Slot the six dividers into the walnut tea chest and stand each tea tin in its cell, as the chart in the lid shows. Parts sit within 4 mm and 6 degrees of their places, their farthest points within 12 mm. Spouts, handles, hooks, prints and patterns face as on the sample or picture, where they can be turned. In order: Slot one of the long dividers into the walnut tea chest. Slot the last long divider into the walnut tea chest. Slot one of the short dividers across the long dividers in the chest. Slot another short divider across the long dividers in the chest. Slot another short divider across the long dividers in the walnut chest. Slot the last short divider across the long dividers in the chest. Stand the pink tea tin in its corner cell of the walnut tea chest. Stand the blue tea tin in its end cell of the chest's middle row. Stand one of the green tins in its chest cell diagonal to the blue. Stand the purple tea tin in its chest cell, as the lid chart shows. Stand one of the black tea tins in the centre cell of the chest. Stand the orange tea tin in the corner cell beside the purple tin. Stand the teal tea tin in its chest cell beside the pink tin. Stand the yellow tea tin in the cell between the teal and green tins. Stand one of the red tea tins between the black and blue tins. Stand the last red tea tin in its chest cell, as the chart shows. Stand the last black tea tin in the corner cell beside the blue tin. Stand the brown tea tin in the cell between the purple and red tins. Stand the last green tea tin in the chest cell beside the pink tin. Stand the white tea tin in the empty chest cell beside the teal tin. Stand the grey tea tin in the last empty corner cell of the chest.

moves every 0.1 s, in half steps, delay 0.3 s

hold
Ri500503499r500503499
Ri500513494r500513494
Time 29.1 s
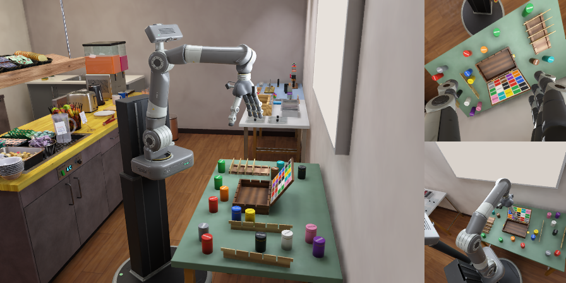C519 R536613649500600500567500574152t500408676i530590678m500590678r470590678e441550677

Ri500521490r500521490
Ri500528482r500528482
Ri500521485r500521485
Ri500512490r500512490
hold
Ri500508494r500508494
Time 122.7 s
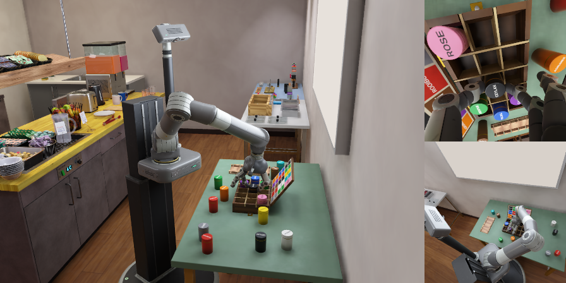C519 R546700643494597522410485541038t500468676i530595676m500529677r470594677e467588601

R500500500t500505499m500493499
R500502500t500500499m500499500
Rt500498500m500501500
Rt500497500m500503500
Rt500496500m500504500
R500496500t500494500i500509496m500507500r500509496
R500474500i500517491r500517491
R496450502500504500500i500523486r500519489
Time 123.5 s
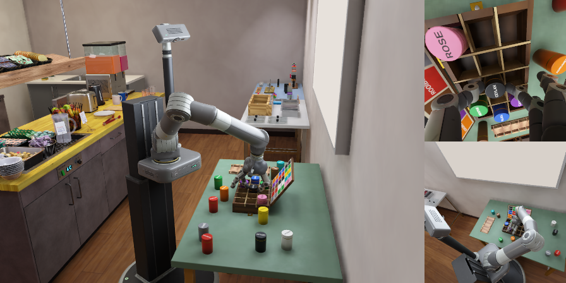C519 R546700643495597522410486541043t500465676i530595676m500531678r470594677e467588600

R482436502499514501500i500519487r500516490
R459436503496530504500i500512491r500513490
R429456505493552507500i500508493r500511491
R407482509492570512500r500508493
R398496509493576513500i500504497
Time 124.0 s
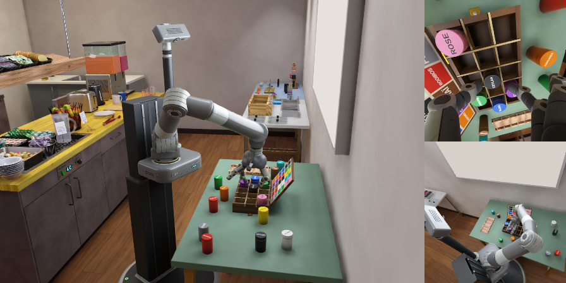C519 R545691643495597522412485546054t500460676i530616665m500537678r470613667e462582604

R403502508495574514500
R415516506498564514500
R432534505499552510500
R459542503500532506500
R482538502502514504500
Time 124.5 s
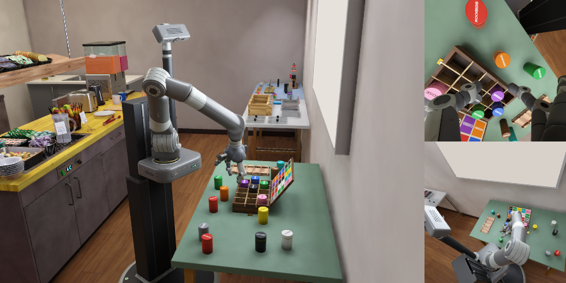C519 R519686645498599517463484592054t500460676i530625657m500538678r470624657e438562624

R496524499
hold
hold
hold
R500518500t500501500m500499500
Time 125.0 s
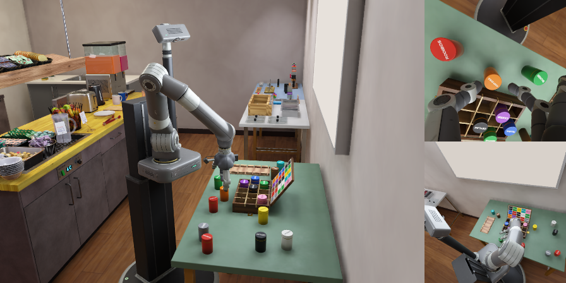C519 R511695646497598518484482597055t500460676i530625657m500538678r470624657e439562625

R500534500t500505500m500496500
R500534500
R500524500497500500500m500496500
R499512501t500505500m500496500
Rt500505500m500496500
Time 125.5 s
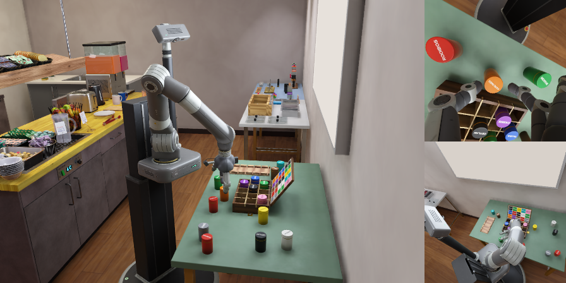C519 R511699646497598518484482597051t500462676i530625657m500536678r470624657e443563622

R500498500m500496500
R503490500t500504500m500496500
R510462507500496500500t500501500
R519430518500492500500t500505499i500496503m500492498r500496504
R544406541500482500500t500509498i500493506m500486496r500493506
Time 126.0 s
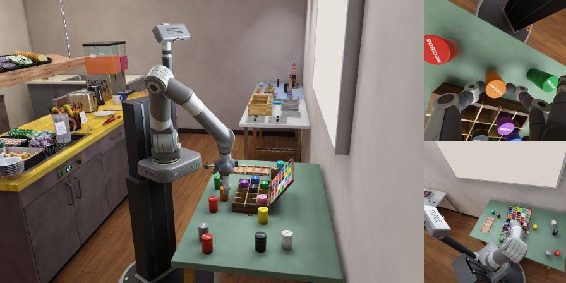C519 R511701646497599516484483597041t500467676i530625657m500531678r470624657e444563622

R569400561500470500500t500509497i500493506m500486496
R576428568499468501500t500511497i500492506m500486496r500492506
R570462566500470500500i500492506m500486496r500492506e569516485
R567482560500472500500i500492506r500492506e574522479
R563496553499474499500i500492505r500492505e579522489
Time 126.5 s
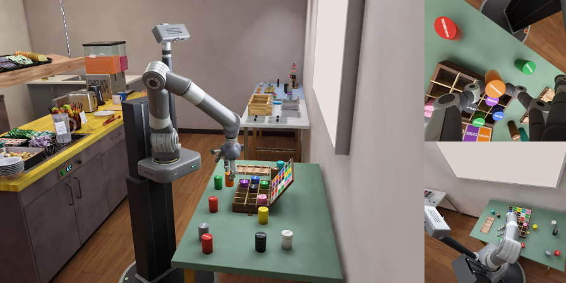C519 R522680656495599515468484593038t500468676i530618662m500529678r470618663e446560629

R553510549499478499500i500492505r500492505e573522495
R531524532501486499500i500492505r500493504e552520494
R513530509501494499500i500492505r500492504e529514492
R503518500
Ri500496502r500494503
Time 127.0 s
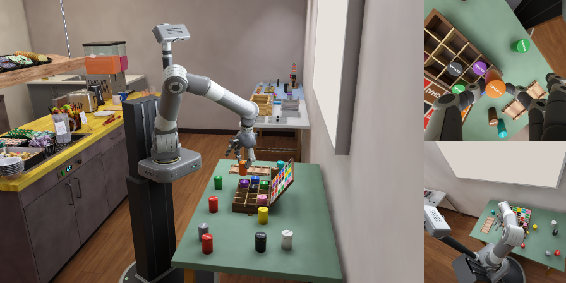C519 R538679670491599512447485583038t500468676i530606671m500529678r470606671e465566626

Rr500494503
R499500499
Ri500499500
hold
R500512500i500498501
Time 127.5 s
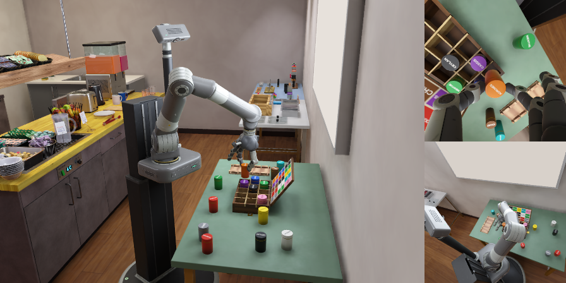C519 R539682671492599512445485582038t500468676i530599675m500529678r470598675e467567625

R499530499501500499500i500497501
R499540499
R499538499
R499538501
R500544500
